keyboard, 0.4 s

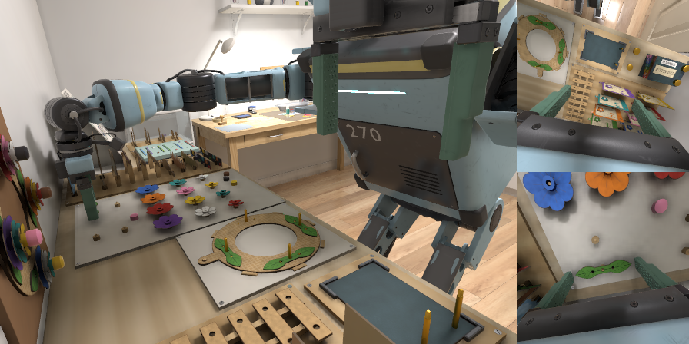R -403 279 648, 0 100 0, 49 0 -87, 110. L 98 58 257, 0 100 0, 55 0 -84, 110. Base. Camera 298, -2 33 94, 100 7 0

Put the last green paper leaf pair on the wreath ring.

R> f1 x4
